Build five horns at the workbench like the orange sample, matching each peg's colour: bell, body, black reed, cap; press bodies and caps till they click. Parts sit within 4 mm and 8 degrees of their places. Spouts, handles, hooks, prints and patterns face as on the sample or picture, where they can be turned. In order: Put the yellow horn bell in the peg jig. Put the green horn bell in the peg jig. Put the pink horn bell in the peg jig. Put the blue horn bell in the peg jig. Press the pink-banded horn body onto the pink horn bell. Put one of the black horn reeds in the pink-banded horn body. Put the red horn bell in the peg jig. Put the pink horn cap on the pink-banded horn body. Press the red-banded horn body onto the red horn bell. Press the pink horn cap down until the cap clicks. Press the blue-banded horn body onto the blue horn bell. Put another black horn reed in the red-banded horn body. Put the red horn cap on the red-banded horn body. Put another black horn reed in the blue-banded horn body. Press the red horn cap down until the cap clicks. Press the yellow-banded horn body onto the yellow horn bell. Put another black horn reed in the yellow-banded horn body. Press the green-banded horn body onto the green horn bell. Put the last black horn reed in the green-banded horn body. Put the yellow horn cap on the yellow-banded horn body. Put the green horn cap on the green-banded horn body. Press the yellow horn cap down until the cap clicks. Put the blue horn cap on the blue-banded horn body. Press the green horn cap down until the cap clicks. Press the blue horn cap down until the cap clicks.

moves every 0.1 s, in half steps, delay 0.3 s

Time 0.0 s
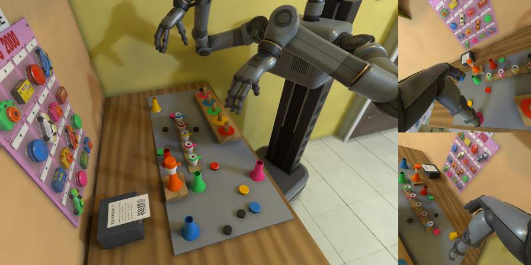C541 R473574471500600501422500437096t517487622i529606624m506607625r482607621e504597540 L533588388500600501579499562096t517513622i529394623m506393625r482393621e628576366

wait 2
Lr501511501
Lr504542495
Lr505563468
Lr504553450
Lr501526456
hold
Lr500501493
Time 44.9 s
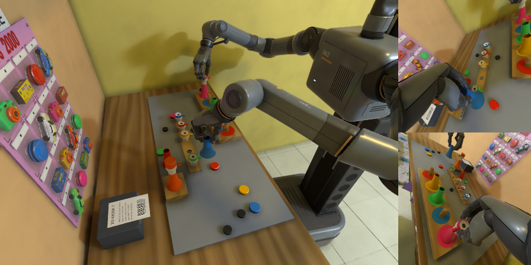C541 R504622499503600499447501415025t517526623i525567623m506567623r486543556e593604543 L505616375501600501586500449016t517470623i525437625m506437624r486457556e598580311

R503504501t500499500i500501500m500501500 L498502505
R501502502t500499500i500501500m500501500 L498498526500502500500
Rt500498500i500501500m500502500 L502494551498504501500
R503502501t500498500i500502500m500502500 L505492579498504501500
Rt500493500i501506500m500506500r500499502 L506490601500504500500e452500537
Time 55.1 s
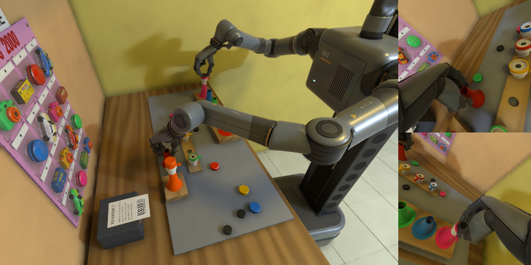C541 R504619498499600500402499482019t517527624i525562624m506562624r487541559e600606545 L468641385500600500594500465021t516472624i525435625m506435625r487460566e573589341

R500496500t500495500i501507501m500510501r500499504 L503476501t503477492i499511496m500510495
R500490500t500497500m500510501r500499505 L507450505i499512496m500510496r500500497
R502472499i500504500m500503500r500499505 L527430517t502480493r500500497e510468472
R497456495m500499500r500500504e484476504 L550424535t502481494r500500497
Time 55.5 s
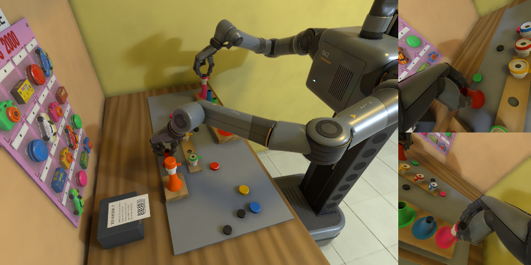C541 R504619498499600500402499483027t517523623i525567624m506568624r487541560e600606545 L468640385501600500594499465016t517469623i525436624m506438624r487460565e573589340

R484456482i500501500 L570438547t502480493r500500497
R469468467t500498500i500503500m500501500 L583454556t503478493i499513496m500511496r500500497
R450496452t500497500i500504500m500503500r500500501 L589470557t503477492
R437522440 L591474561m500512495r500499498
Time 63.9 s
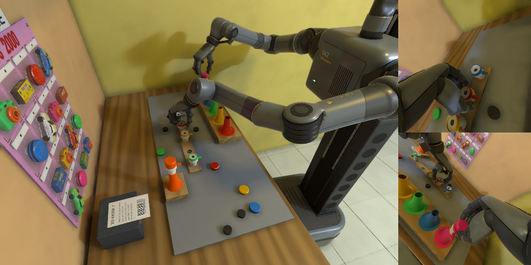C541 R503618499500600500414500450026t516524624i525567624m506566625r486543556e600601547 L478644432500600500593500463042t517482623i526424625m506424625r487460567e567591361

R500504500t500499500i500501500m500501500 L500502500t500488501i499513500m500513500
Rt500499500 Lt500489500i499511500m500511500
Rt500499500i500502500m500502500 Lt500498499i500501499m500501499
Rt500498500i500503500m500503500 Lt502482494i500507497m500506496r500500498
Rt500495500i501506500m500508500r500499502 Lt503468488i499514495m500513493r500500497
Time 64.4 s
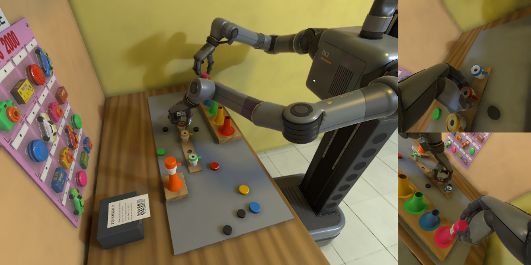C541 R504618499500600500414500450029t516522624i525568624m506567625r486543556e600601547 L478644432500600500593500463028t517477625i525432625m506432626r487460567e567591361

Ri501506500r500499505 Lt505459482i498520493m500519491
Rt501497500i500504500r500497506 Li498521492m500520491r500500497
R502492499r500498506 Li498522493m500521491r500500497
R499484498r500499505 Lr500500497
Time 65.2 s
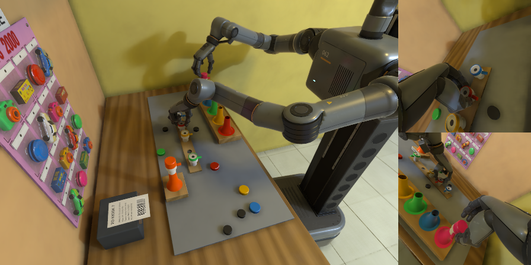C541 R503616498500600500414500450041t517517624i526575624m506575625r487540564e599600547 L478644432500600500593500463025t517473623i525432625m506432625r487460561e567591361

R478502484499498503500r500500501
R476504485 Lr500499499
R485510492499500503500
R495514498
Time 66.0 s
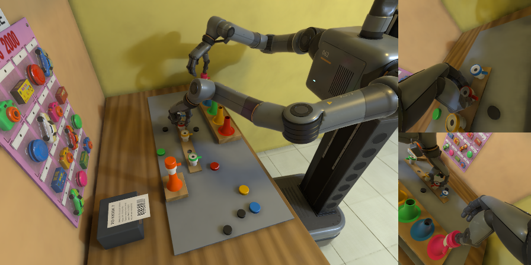C541 R498615495497600499414497449041t517518624i526575624m506575625r487540567e594600545 L478644432500600500593500463025t517473623i525432625m506432625r487458557e567591361

R495544503
R496544505t499502500
hold
R496542505t498503501
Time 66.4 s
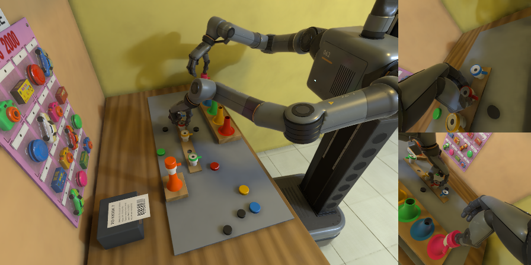C541 R498615495497600500414498449042t518517623i526575624m506575625r487540567e594600545 L478643432499600500593501463025t517473623i525432625m506432625r486457557e567591361

R497532504
R499524503
R499522503
hold
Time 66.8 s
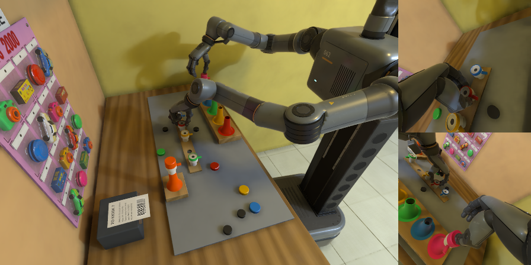C541 R498615495499600500414499450041t517517623i526575624m506575625r487540567e593600545 L478643432499600500593501463025t517473623i525432625m506432625r486457557e567591361

hold
R498512501
R500502500 L496498502
R501494502 L498478501
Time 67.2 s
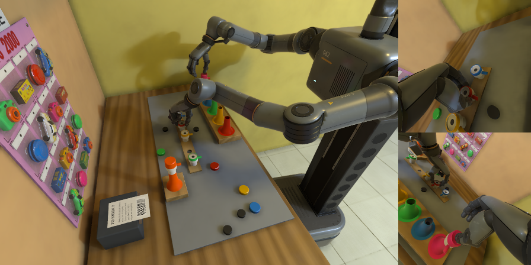C541 R498615495498600500414498449041t517518624i526575624m506575625r487540567e594600545 L478643432499600500593501463025t517473623i525432625m506432625r486457557e567591361

R500486500 L502450499
R499474494501498502500t501500500 L519424497
R495466482501496502500t501499500 L537412494e499460464
R479476457500490500500 L558416490e508462446
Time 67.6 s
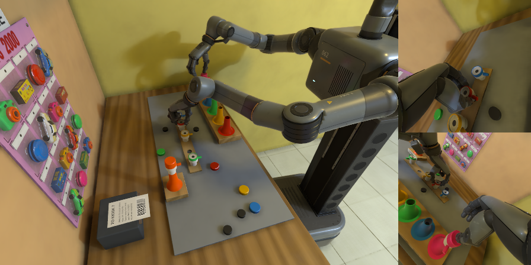C541 R498614495498600499414498449039t516519624i526575624m506575625r487540567e594600545 L478639432500600500593500463025t517473623i525432625m506432625r486457557e567589360

R467494434500484500500t500498500 L577430487
R457510419502480499500t500499500 L591442484499498498500
R453520411502480499500 L597450483
R455530411500480500500 L600454484
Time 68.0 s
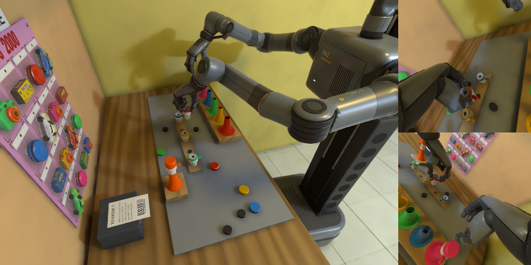C541 R494610487498600500418498443040t516518624i526575624m506575625r487540567e585598542 L490621431499600500593501463025t517473623i525432625m506432625r486457557e568582349

R456536412500480500500 L601458485
R456542417500480500500 L601466485e527484452
R457546419501480502500 L594478485501498497500e524484460
R460552424501482502500 L570498488
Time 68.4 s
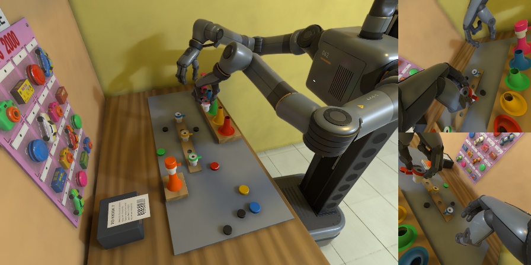C541 R484615467499600501427500431041t516518624i526575624m506575625r487540567e571600530 L511611427499600500593501464025t517473623i525432625m506432625r486457557e574580337

R466554432500484500500 L544516493
R476552454498488501500 L520516499499500498500
R485544476498494501500
R494524492
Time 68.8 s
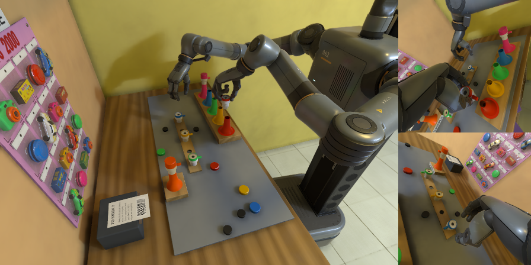C541 R476626451500600502438501422041t516518624i526575624m506575625r487540567e561602516 L526609424500600500594500465025t517473623i525432625m506432625r486457557e578579330

hold
Lt506462483i498522492m500520491
hold
hold
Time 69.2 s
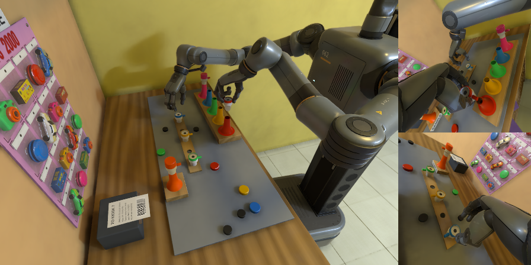C541 R473632448499600501440500420041t516518624i526575624m506575625r487540567e560604513 L527610424500600500594500465025t517473623i525432625m506432625r486457557e578579330

hold
Le498518505
Le499554512
Le499576523
Le501580529
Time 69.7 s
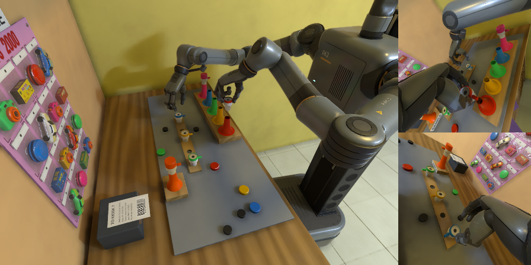C541 R473632448499600501440500420041t516518624i526575624m506575625r487540567e561604513 L527610424500600500594500465025t517473623i525432625m506432624r486457557e578581330

Le503578535
Le506578542
Le506556533
hold
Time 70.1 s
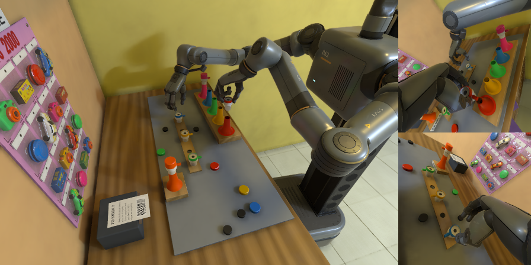C541 R473632448499600501440500420041t516518624i526575624m506575625r487540567e561604513 L527610424500600500594500465025t517473623i525432625m506432624r486457557e578597336

hold
hold
R501522502 L502518499501500502500
R499542503 L504538498502502504500
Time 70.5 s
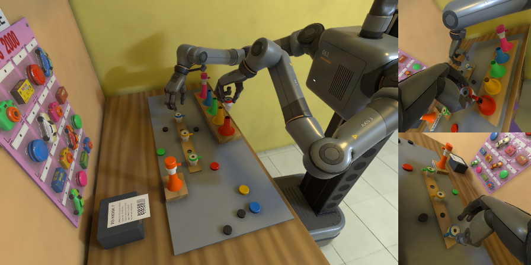C541 R474632448499600501440500420041t516518624i526575624m506575625r487540567e561604513 L527610425500600500594500465025t517473623i525432625m506432624r486457557e579604340

R499548503 L504544498
R500542500 L502540499
R500532500 L500530500
R501524502 L500520500
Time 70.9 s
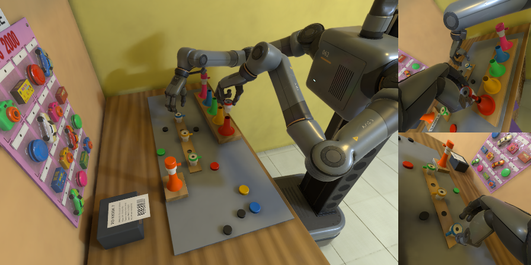C541 R473637448499600501440500420041t516518624i526575624m506575625r487540567e562606513 L527615424499600501593501464025t517473623i525432625m506432624r486457557e582608338

R500512500
R500504500 L500502500
hold
hold
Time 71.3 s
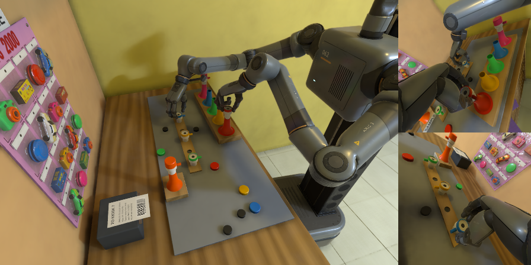C541 R473644448499600501440500420041t516518624i526575624m506575625r487540567e563608513 L527621424499600501593501464025t517473623i525432625m506432624r486457557e584610338

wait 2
R500500500t500506500i500495500m500494500 L500504500
R500502500t500512500i499490500m500489500 L500510500
Rt500513500i499489500m500488500 L499516498
Rt500502499i500498500m500499499 L497524499
R500502500t502516495i500495498m500494497r500501498 L497532499t507461483i498523492
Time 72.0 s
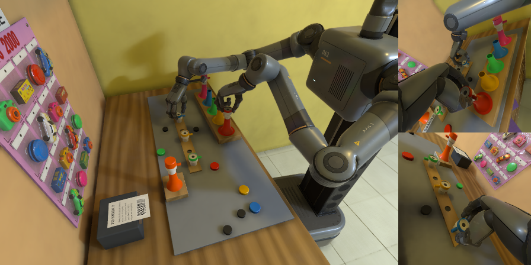C541 R473644448499600501440500420036t516520624i526573624m506573625r487540567e563608513 L527621424499600501593502464025t517473623i525432625m506433624r486457557e584610338

Rt504531488i499488496m500487494r500500497 L497538499t505460482i498521492
Rt505540482i499481494m500481492 L495542498
Rt505538483r500500497 L495544498
Rt505538483i498479493m500479491r500500497
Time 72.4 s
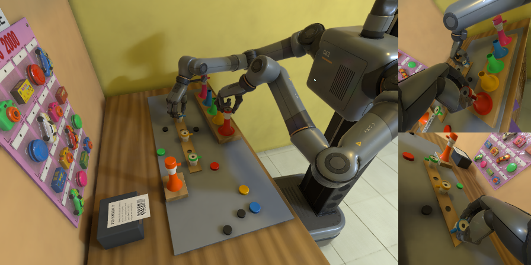C541 R474644448499600501440500420026t516526623i526569624m506569624r487540566e563608513 L527622424497600502593503464025t517474623i525433625m506433624r486457557e585610337

Rr500500497 L495540498
Rr500500497 L496530497
L499520498
Rr500501497 L497518499
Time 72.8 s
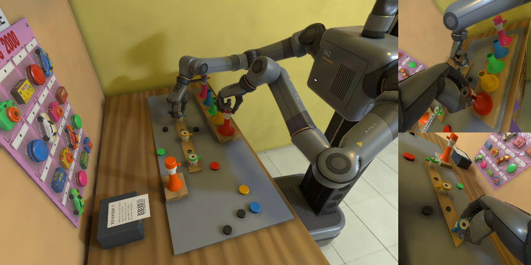C541 R474644448498600501440500420025t516528623i526569624m506569624r487540562e563608513 L527622424497600502593504464025t516474623i525433624m506433624r486457557e585611337

R496500500502500499500
hold
Rr500501498
hold
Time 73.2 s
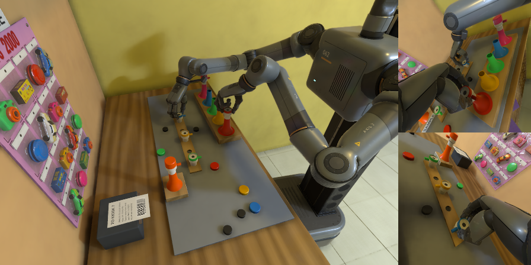C541 R474644448499600501440500420025t516528623i526569624m506569624r487541559e563608513 L527622424498600501593502464025t516474623i525433624m506433624r486457557e584610338

hold
R496504500
hold
R496504500
hold
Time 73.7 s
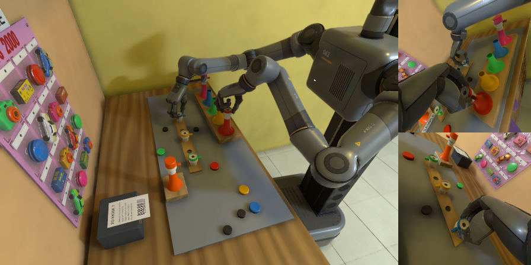C541 R474644448499600502440501420025t516528623i526569624m506569624r487542556e563608513 L527622424498600501593502464025t516474623i525433624m506433624r486457557e584610338

hold
L502512499t504469488i499516495m500515494
R496498502 L502504499t501489498i500506499m500505499
R498478501 L502502499t500501500i500499500m500499500
R501452502 L502502499t500501500i500499500
R513426511 Lt500501500i500498500m500499500
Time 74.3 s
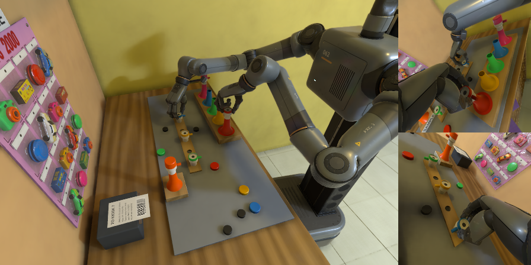C541 R473644448499600502440501420024t516528623i526569624m506569624r487542556e563608512 L527622424498600501593502464025t516474623i525433624m506433624r486457557e584610338

R528414524 Lt500502500i500498500m500498500
R545418538 Lt500506500i500495500m500495500r500501502
R560430550499498498500 Lt500508500i501492500m500492500r500501505
R569442559 L501498502t501505500i501494500m500494500r500501505
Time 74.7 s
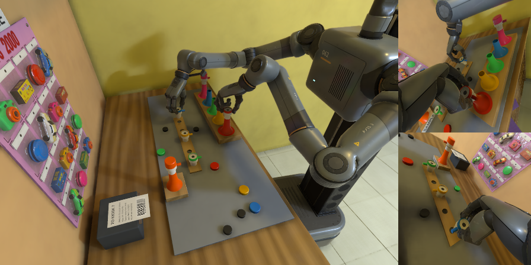C541 R475633450499600502440501420024t516527623i526569624m506569624r487542556e562604516 L527622424499600501593502464030t516476623i526430625m506430624r486457557e584610338

R573448561 L501492502i500498500m500498500r500501505
R576454562 L500474500r500501505
R576458564 L498456496r500501505
R575468565499498498500t507538483i498479493r500501500 L491454482
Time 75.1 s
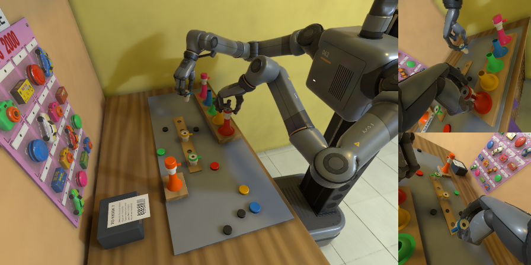C541 R488618461499600501440500420024t516527623i526569624m506569624r487542556e571601530 L527622424499600501593501464044t516483623i526423625m506423624r487459561e584610338

R569478559 L482468462t500497500i500502500m500502500
R552498543 L471490436t500496500
R532514526 L463510413t501483497i499508499m500508498r500500498
R515516510 L463520400t500497500i500503500m500503500r500500501
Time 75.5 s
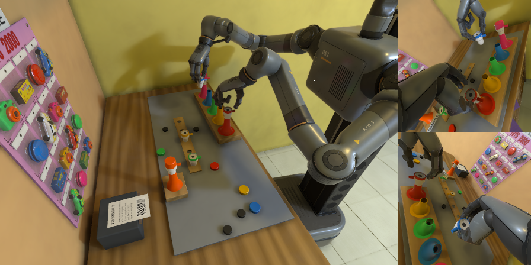C541 R504609475499600500441500419024t516527623i526569624m506569624r486542556e586598542 L526614422499600501593501464043t517483623i526424625m506424624r487460566e583607337

L467522398t501490498i500506499m500505499r500500499
L476522398t499506501i500499500m500498501r500500501
R501500502502500499500 L482524397
L490524395497498499500t499506502m500498501
